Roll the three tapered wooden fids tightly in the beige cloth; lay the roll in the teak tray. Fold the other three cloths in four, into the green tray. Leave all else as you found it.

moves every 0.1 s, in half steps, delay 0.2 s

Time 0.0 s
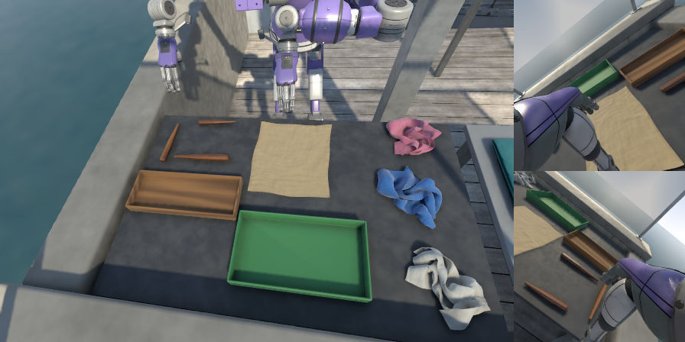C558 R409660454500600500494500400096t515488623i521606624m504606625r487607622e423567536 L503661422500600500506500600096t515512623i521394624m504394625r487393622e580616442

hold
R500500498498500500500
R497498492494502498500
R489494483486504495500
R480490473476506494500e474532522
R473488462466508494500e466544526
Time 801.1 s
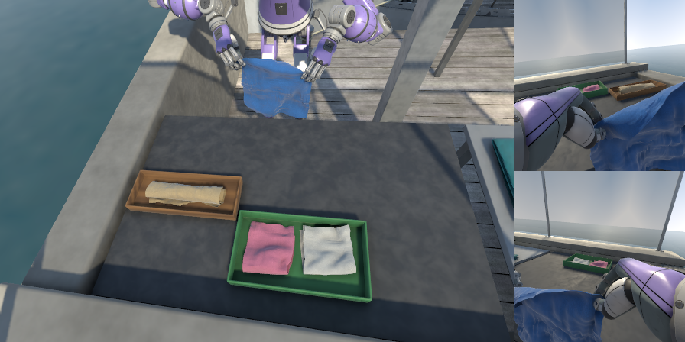C558 R468655460550583474487477403000t515546621i522556625m504556624r487553622e385622540 L524668452448584487513523596000t515455622i521442625m504441625r488446622e604673521

R495512460488502503500 L497510464490502501500
R495508458488502503500 L495508462488500501500
R495506458490502505500 L495506464488500501500
R495508458488502505500 L495508462488502503500
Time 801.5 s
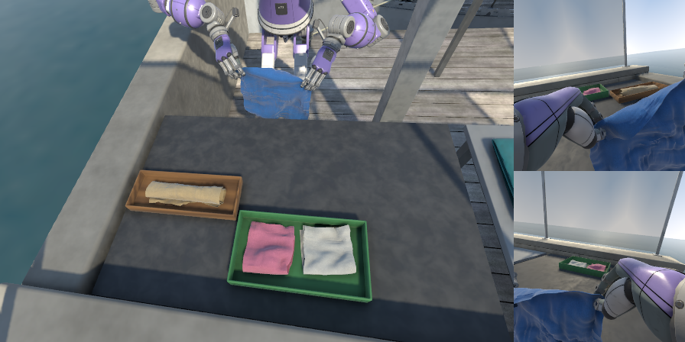C558 R467659452547582468486470405000t515546621i522556625m504556624r487553622e386626537 L524671446447583482514529595000t515455622i521442625m504441625r488446622e602675522

R495510460488502503500e509510481 L497510462488502503500
R495514460488504503500e509512481 L497512462488500501500
R497514460488502503500 L497512462488500501500
R497516462488502503500 L495514460488500501500
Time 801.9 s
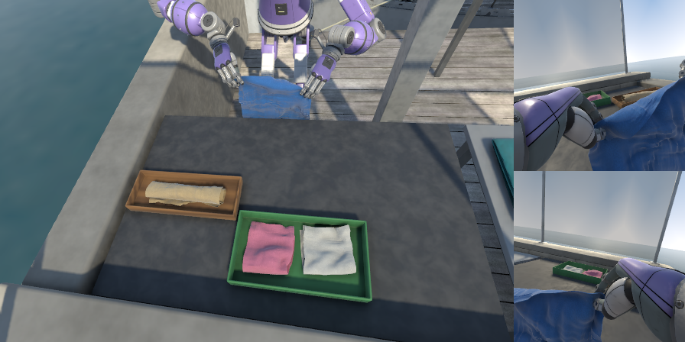C558 R466661443544580460486462408000t515546621i522556625m504556624r487553622e389628533 L522673437445580476514538592000t515455622i521442625m504441625r488446622e599678521

R495516462488502505500 L495518462488500501500
R495516462486502505500 L495516462488502503500
R497518462486502503500 L495516462488502503500
R495522462486504503500 L495520460488500501500
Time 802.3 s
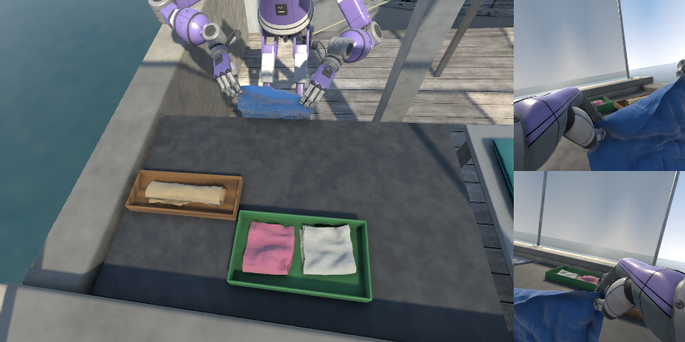C558 R465664434541578452486454413000t515546621i522556624m504556624r487553622e391632529 L521676428444577469514546588000t515455622i521442625m504441625r488446622e596679519

R495520464488504503500 L497520462488500501500
R497522464488502503500e515524485 L497520464488500503500
R497524464488502503500 L496522466488500503500
R497526464488504503500 L496524466490502501500
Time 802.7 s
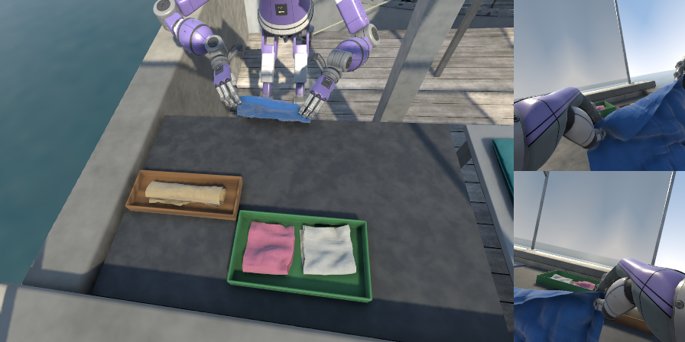C558 R463668427538574445486446417000t515546621i522556624m504556624r487553622e394639526 L520680421443574463514553584000t515455622i521442625m504441625r488446622e592680517

R497526464488504503500 L496524468490502501500
R496526466488502505500 L496524468490500501500
R496528468488502505500 L496526470490500501500
R496528470488502503500 L496526472490502501500
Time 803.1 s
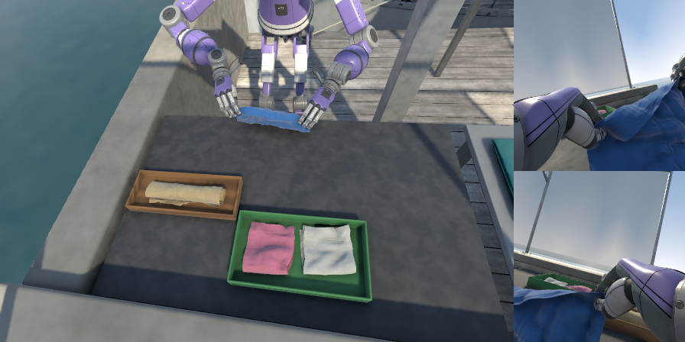C558 R462674417535570437486437423000t515546621i522556624m504556624r487553622e398645522 L519685412441569458514560578000t515455622i521442625m504441625r488446622e590680514

R496530470488504503500 L498528472492502501500
R498524478 L498520478494500502500
R499516486494502502500e514514495 L499514488496500502500
R498506494 L498508496
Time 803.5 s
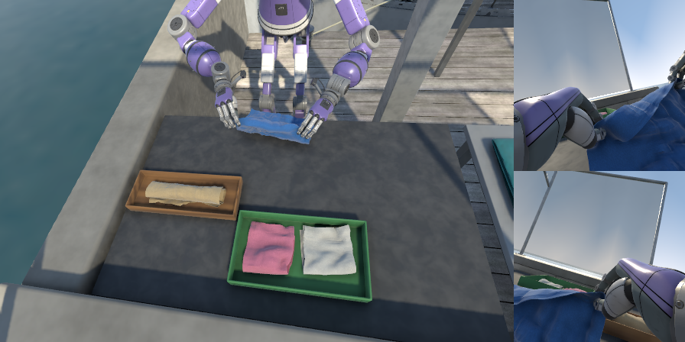C558 R461680411531565431487431429000t515546621i522556624m504556624r487553622e404654520 L518691406440565454514565574000t515455622i521442625m504441625r488446622e589677509

hold
R500500500
L500500500
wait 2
R501498508 L502498502
R503496518502500498500 L502498504
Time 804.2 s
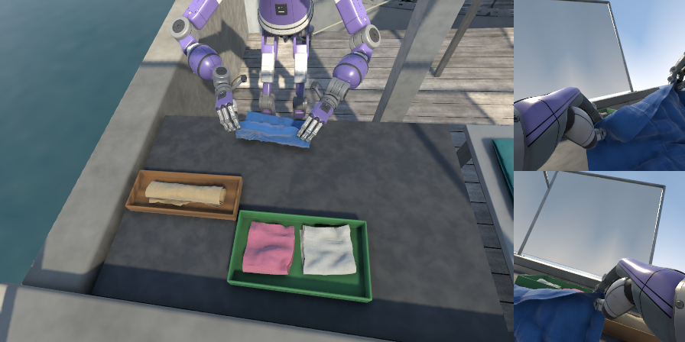C558 R461681409531564429487429430000t515546621i522556624m504556624r487553622e406656520 L518692405440565453514566573000t515455622i521442625m504441625r488446622e589675508

R504494526504500498500 L500498506
R506494530504500500500 L499498508
R508496535504500500500 L499498510
R507500537 L501500510
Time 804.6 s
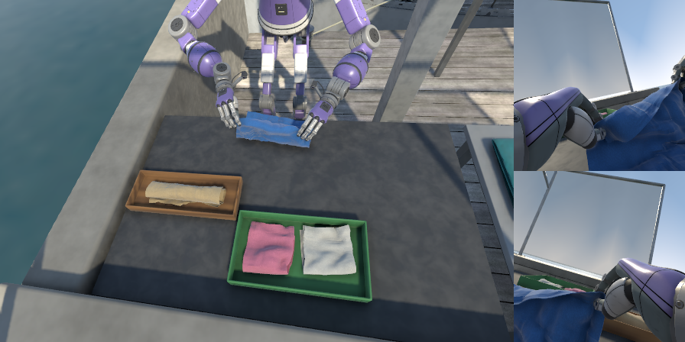C558 R462680413531564430486430430000t515546621i522556624m504556624r487553622e404655521 L518692405440565453514566573000t515455622i521442625m504441625r488446622e589676508

R510504535504500500500 L501500512
R510508533 L503502512
R510512531502502502500e491498509 L503504512
R510516531502502502500 L505506512
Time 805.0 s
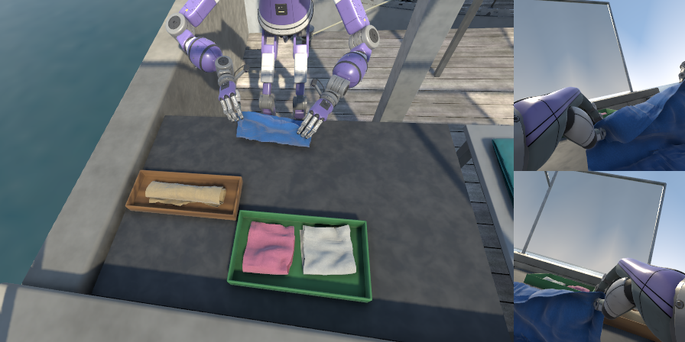C558 R464680421531567432486432428000t515546621i522556624m504556624r487553622e401654525 L518691408440564453514566573000t515455622i521442625m504441625r488446622e590678511

R510516531502502502500 L505506512
R508518531502502502500 L505508514
R508518529502502502500 L503508514
R508522529502502504500 L503510514
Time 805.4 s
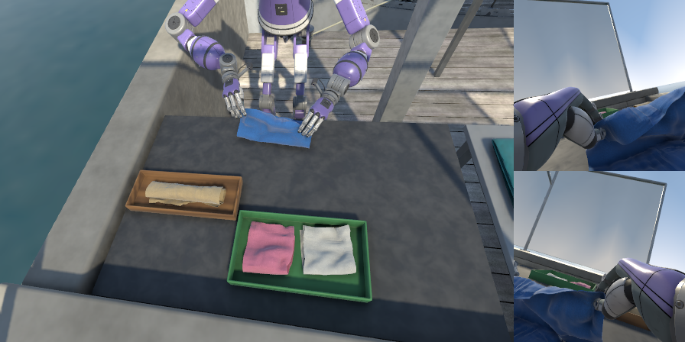C558 R466683427529568432486433427000t515546621i522556624m504556624r487553622e400655527 L519693410440565453514566573000t515455622i521442625m504441625r488446622e591679513

R510522527500502504500 L505510512
R508522523500502502500 L505510512
R507518519500502500500 L503508512
R503514512 L501506508
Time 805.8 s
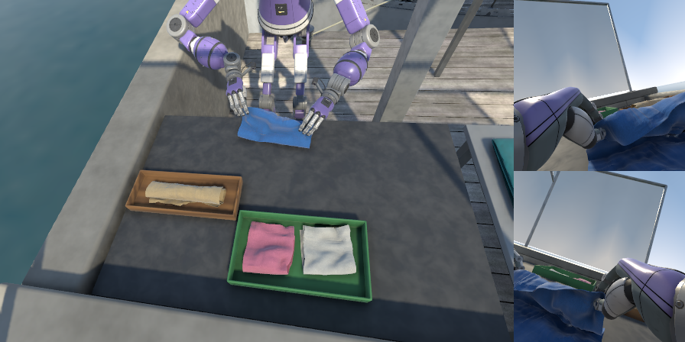C558 R468688434526569432487433427000t515546621i522556624m504556624r487553622e399658530 L520695414440565453514566573000t515455622i521442625m504441625r488446622e592680516

hold
hold
R500502500
hold
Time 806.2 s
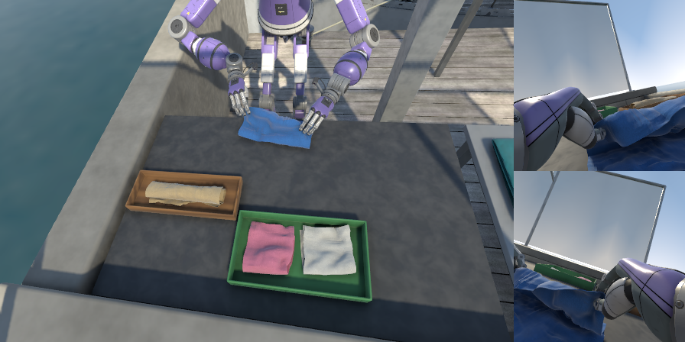C558 R468690436526569432486433427000t515546621i522556624m504556624r487553622e400660531 L521696415440565453514566573000t515455622i521442625m504441625r488446622e592681518

R500500500
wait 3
Lt502484493
L500500502t502490496i499509497m500505498r500499500
R500500502 L500498504t501502500i499502499m500501499r500495500
L502498504t500511502i500498500m500498500r500493500
R500502502 L502498506t500512502
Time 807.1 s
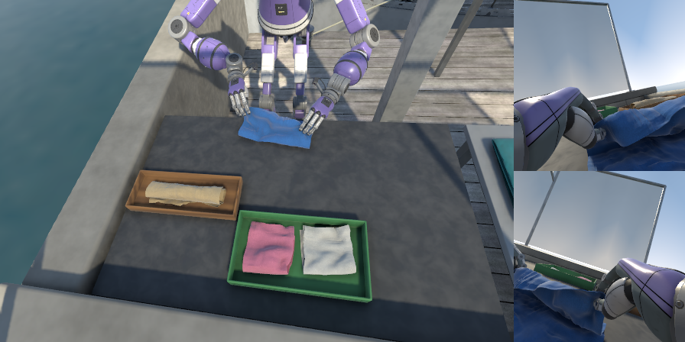C558 R468691436526569432486433427000t515546621i522556624m504556624r487553622e400660531 L521696415440565453514566573000t515455622i521442625m504441625r488446622e593681518

L502498506t500515502i500494501m500495501r500494500
R502502502 L501496508t500507501i500496501m500497501r500497500
R502502502500500502500 L503496512498500500500t500506500i500494500m500495500r500495500
R502504504 L505496516t500501500i500498500m500497500r500498500
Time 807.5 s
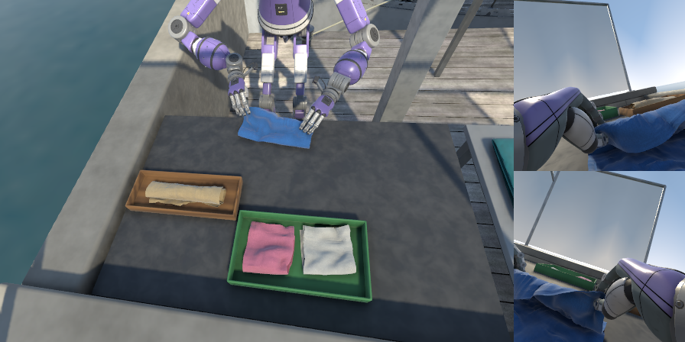C558 R468691436526569432486433427000t515546621i522556624m504556624r487553622e400660531 L521695416440565453514566573013t515467624i521439625m504439625r488438622e593682519

R502504504e500496496 L506496523498498500500t500504500i500495500m500494500r500495500
R502504504500502500500 L508496527t500502500i500498500m500497500r500497500
R502504504500502502500 L508494531498498498500t500505500i500494500m500495500r500494500
R502506506502502502500 L510492533t500502500i500498500m500498500r500498500
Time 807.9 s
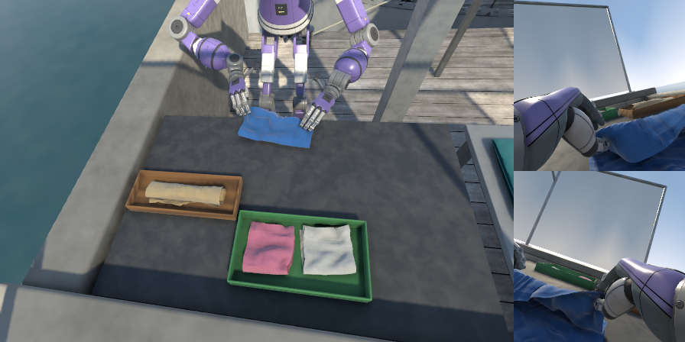C558 R469691437525569432487433427000t515546621i522556624m504556624r487553622e400660531 L522694419440564452514567573023t515472624i521435625m504435625r488434622e593683523

R502508506 L510494535498500500500t500505500i500495500m500495500r500495500
R502508506500502502500 L512494535498500500500t500503500i500498500m500498500r500498500
R502506506500502502500 L514494533498498500500t500505500i500496500m500496500r500496500
R504506506500502502500 L514494533t500502500i500498500m500498500r500498500
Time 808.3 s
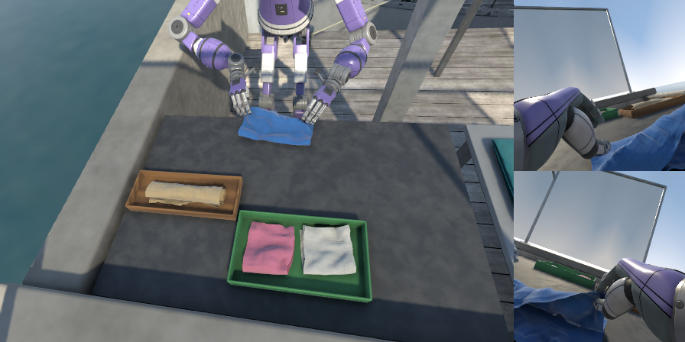C558 R469692438523570432486433427000t515546621i522556624m504556624r487553622e400660531 L524693426441564451514568572031t515476624i521430625m504430625r488429622e595686531

R502506504500502502500 L514494533498500498500t500503500i500497500m500497500r500497500
R502506504500502502500 L516494533498500498500t500502500
R502506504502502502500 L516494531498498500500t500502500i500498500m500498500r500498500
R504506506502502502500 L518492531498498500500t500502500i500498500
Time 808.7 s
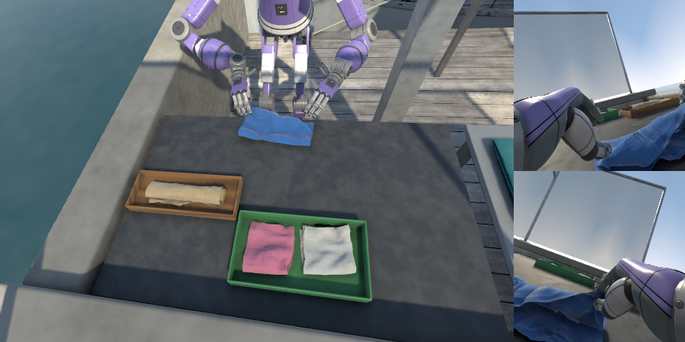C558 R469694439521570432486433427000t515546621i522556624m504556624r487553622e401661531 L527692434442564449513569571039t515480624i521426625m504426625r488425622e597686538

R502504506500502504500 L518490529r500499500
R502504504500502504500 L520490529498498500500m500499500r500499500
R502506504 L520490529
R502506504500502500500 L520490525498498500500
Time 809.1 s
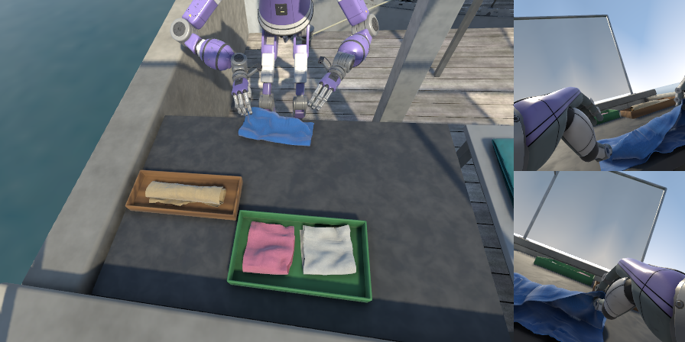C558 R470695440519571432486433427000t515546621i522556624m504556624r487553622e401662531 L531690440443563448513570571044t515482624i521424625m504424625r488423622e600686545

R502504504500502500500 L517492519
L511494513
L506496506500498500500
hold
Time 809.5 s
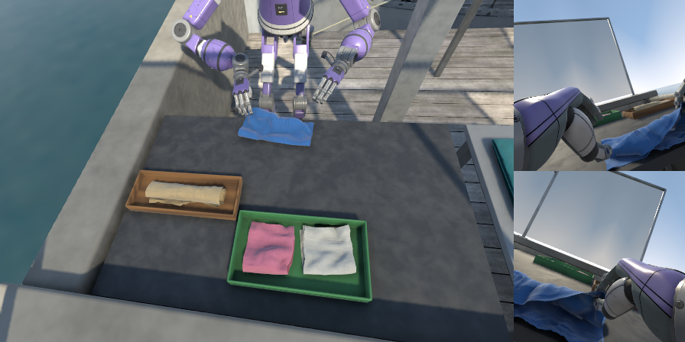C558 R470696441517571432486433427000t515546621i522556624m504556624r487553622e402663531 L535688446444563446512571570045t515483624i521423625m504423625r487423622e603684552

R500500500500500502500
hold
R500500500
hold
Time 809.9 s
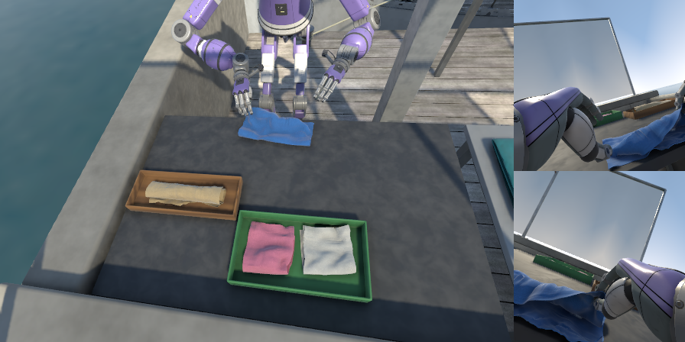C558 R470696441517571432486433427000t515546621i522556624m504556624r487553622e402663531 L536688447444563446511571570045t515483624i521423625m504423625r487423622e603684553

R500504504
R501508510
R503512514
R503514514
R503518516494502502500
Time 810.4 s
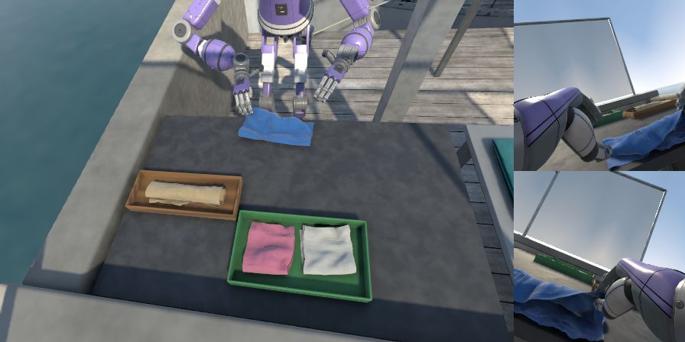C558 R470697442517571432486433427000t515546621i522556624m504556624r487553622e402664532 L536688447444563446511571570045t515483624i521423625m504423625r487423622e603684553

R503518516490502503500t503514494i498489496
R501514512490502503500t502510496i498492497m500497499
R500506506t502508497i498493497
Rt502504499i499495499m500499500r500502500
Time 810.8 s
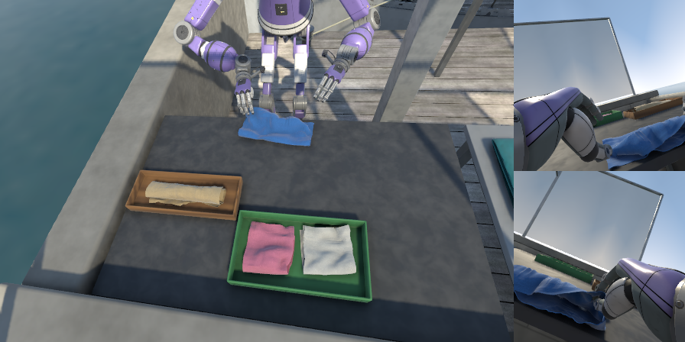C558 R471700446515569429487430430000t515546621i522556625m504556624r487553622e403667534 L536688447444563446511571570045t515483624i521423625m504423625r487423622e603684553

Rt501495502i500499500m500501501r500505500
Rt501490503i500502501m500503501r500507500
Rt501489502i500503500
hold
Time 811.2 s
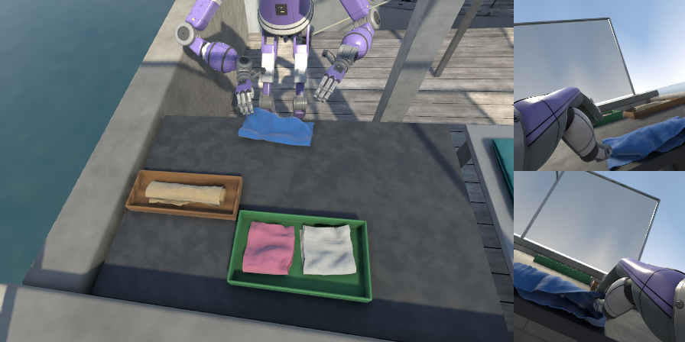C558 R471701446514567427487428431000t514544622i521556625m504556625r487554622e403668535 L536688447444563446511571570045t515483624i521423625m504423625r487423622e603684553

Rt500497500
hold
Rt500498500i500503500m500503500r500503500
R500498502
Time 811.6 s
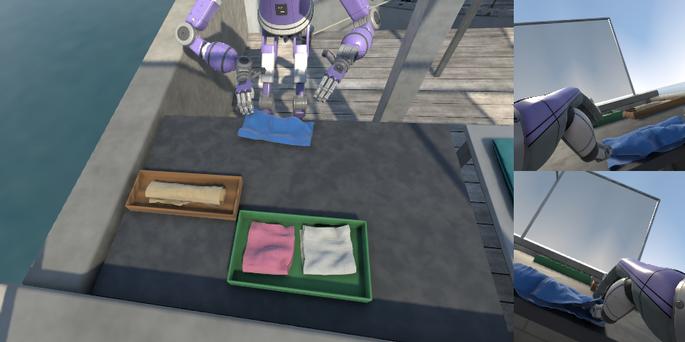C558 R471701446514567427487428431010t515534624i521559625m504559625r487560622e403668535 L536688447444563446511571570045t515483624i521423625m504423625r487423622e603684553

Ri500502500
hold
Rt500497500i500502500m500503500r500502500
R498500500
R498498500i500503500r500502500
R498498502t500496500i500504500m500503500r500504500e496494496
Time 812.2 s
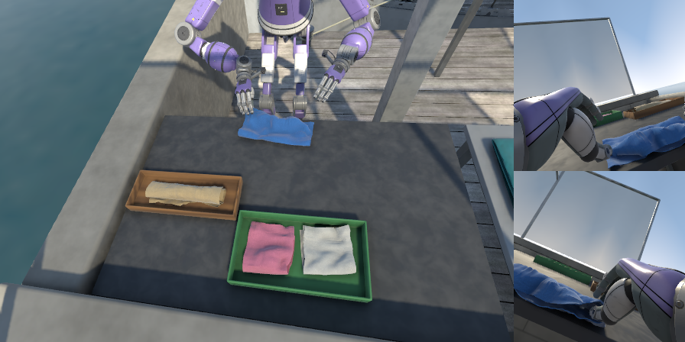C558 R471701447514567427487428431017t515531624i521563625m504563625r487563622e403668535 L536688447444563446511571570045t515483624i521423625m504423625r487423622e603684553

R496496504t500497500i500503500r500503500
R492496505t500495500i500504500m500505500r500505500
R487496509498500500500t500498500i500502500m500502500r500502500
R485496511t500495500i500505500m500505500r500505500
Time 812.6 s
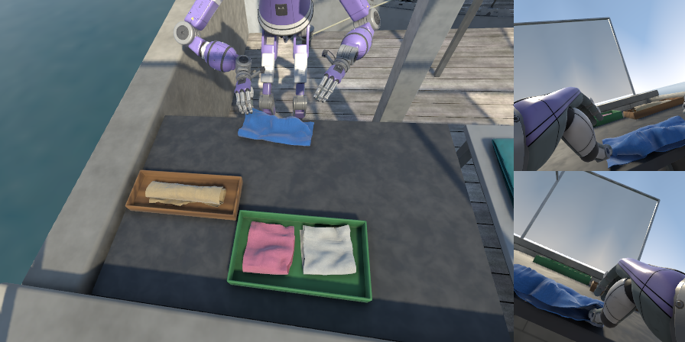C558 R470700447514567427487428431024t515527624i521566625m504566625r487567622e403667534 L536688447444563446511570570045t515483624i521423625m504423625r487423622e603684553

R483494513t500498500i500502500m500502500r500502500
R481494513t500495500i500505500m500505500r500505500
R483496513498500502500t500498500i500502500m500502500r500502500
R485496509t500496500i500503500m500503500r500503500
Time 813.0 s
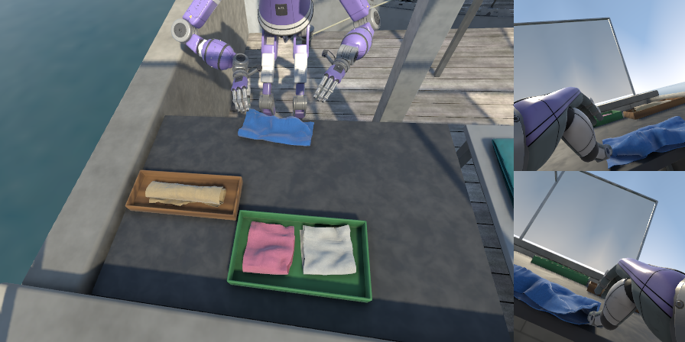C558 R466699449514566427487428432032t515523624i521570625m504571625r487571622e400665537 L536688447444563446511571570045t515483624i521423625m504423625r487423622e603684553

R489498507i500502500
hold
hold
hold
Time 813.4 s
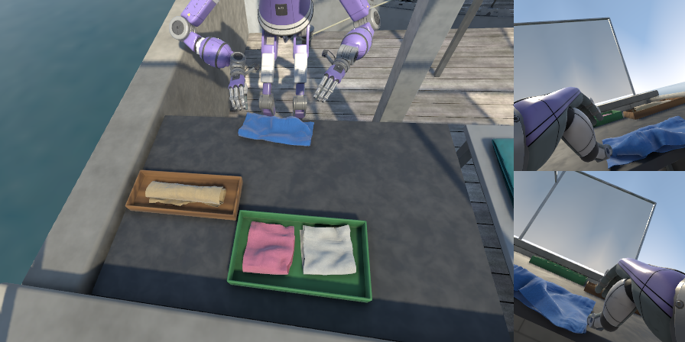C558 R464698451513566426487427433039t515520624i521574625m504574625r487574622e398664540 L536688447444563446511571570045t515483624i521423625m504423625r487423622e603684553

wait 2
R496496504498500496500
R491492509498502494500
R487488515499502492500
R487488517497504490500
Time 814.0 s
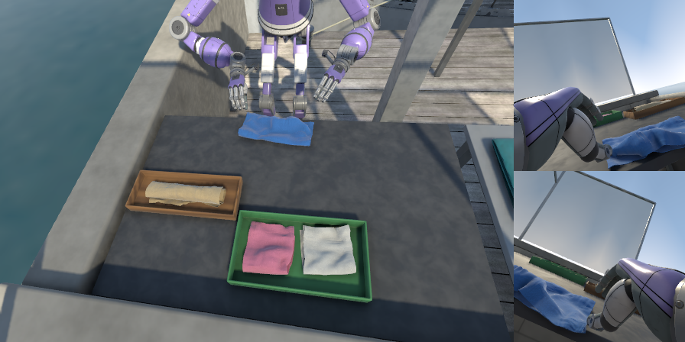C558 R463698452514565426487427433040t515519624i521574625m504574625r487575622e397664541 L536688447444563446511571570045t515483624i521423625m504423625r487423622e603684553

R487490517495508482500
R491494513498512476500e499504510
R495498512498514470500e506510504
R497500508498516468500m500501500r500501499
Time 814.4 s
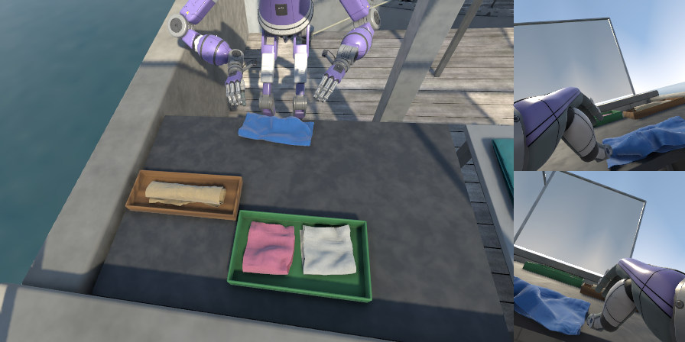C558 R461696455517562424478427435040t515519624i521574625m504574625r487575622e395663544 L536688447444563446511571570045t515483624i521423625m504423625r487423622e603684553

R498502506500516468500
R500500504500518468500i500501500r500501500
R500500504500518468500
R500502504502518468500t500499500
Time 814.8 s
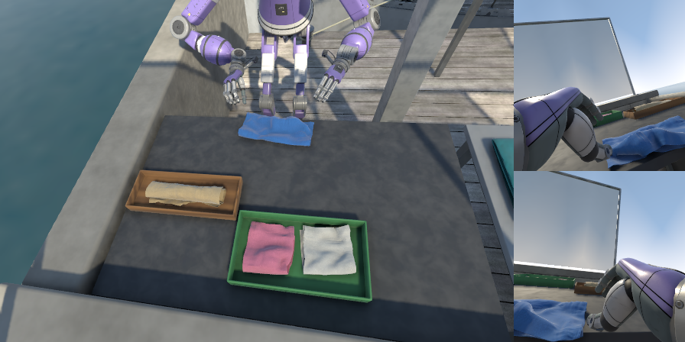C558 R460695457523557421455434440040t515519624i521574625m504575625r487575621e397666545 L536688447444563446511570570045t515483624i521423625m504423625r487423622e603684553

R498502502502516468500e514516497
R500502502502516468500m500501500r500501500
R500502502502516468500
R500500502502516468500t500499500i500501500
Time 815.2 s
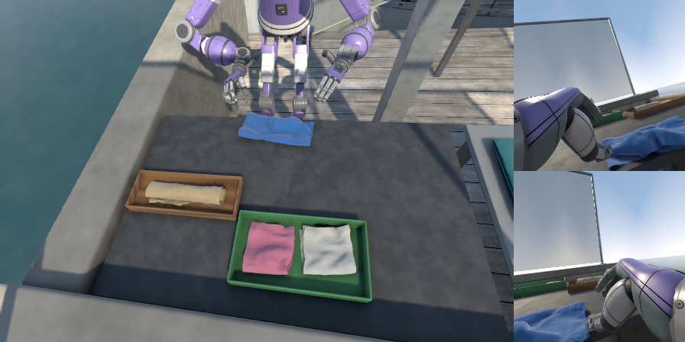C558 R460695458525552418433448447042t515519624i521575625m504575625r487576622e400671546 L536688447444563446511570570045t515483624i521423625m504423625r487423622e603684553

R500500502502516468500
R500500502502516468500m500501500e516516499
R502502504502516466500
R500502502502516466500t501499500i500501500r500501500
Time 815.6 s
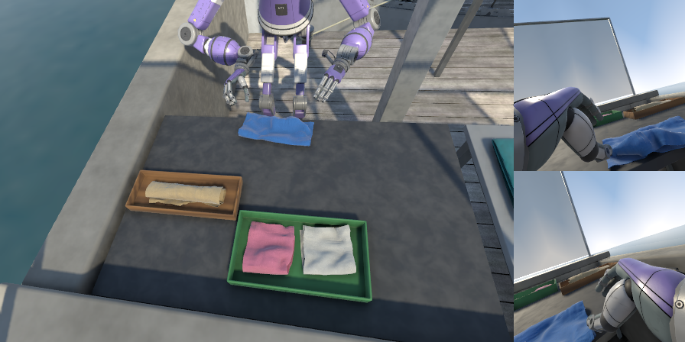C558 R460695458527547416417467455043t514518624i521576625m504576625r487577622e404675546 L536688447444563446511571570045t515483624i521423625m504423625r487423622e603684553

R500502502504516466500
R500502502504514468500m500501500
R500500502504512466500t500499500e519522517
R500500504504512466500i500501500r500501500e522528526
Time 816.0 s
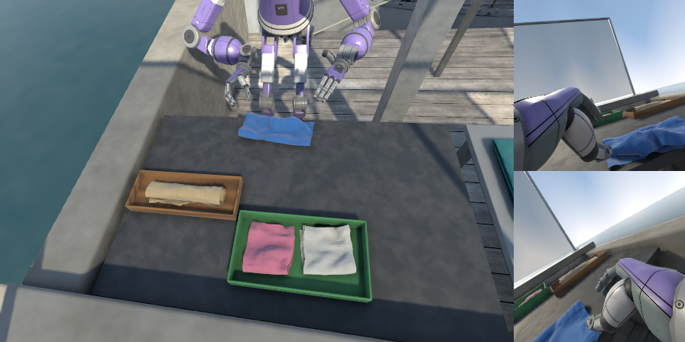C558 R460695458528541413407491465045t515517624i521577625m504577625r487577622e407678547 L536688447444563446511571570045t515483624i521423625m504423625r487423622e603684553

R500502504504512466500e526528528
R500502502504512466500t500499500e526526526
R502502502506512466500e528526526
R502504502506510466500t500499500i500501500m500501500r500501500e532528526
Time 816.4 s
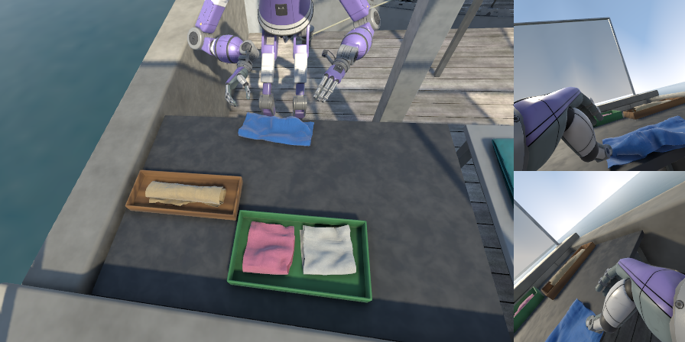C558 R460695459530536412405516474046t515516624i521578625m504578625r487578622e412683551 L536688447444563446511571570045t515483624i521423625m504423625r487423622e603684553

R502506502506510466500t500499500e534528528
R502506504508510467500t500499500e536526527
R502506504508510467500e536524525
R502508502508510467500t500499500i500501500m500501500r500501500e540524523
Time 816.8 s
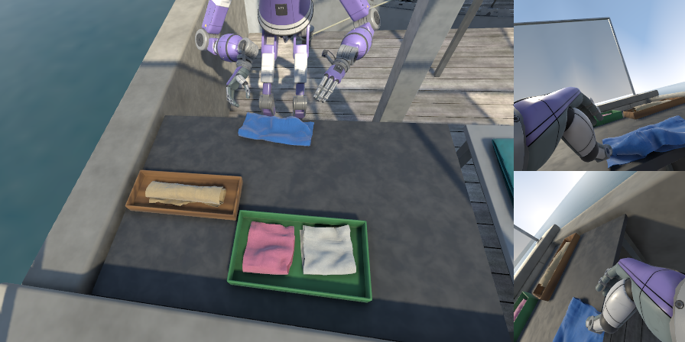C558 R461696459532532411410541483048t515516624i521578625m504578625r487579622e418689557 L536688447444563446511570570045t515483624i521423625m504423625r487423622e603684553

R502506502508508467500e543522521
R502506502508508467500t500499500e545520521
R502510502511508465500e549520519
R502510502510508467500t500499500i500501500m500501500r501501500e551518516
